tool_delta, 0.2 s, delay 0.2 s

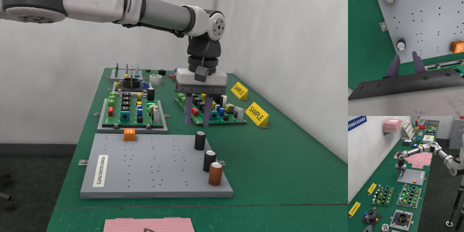R 75 279 756, 0 100 0, -99 0 -12, 34. Base. Camera 342, 2 34 94, 100 -7 0

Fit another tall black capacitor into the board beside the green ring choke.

R527493509500500500500 B500500500
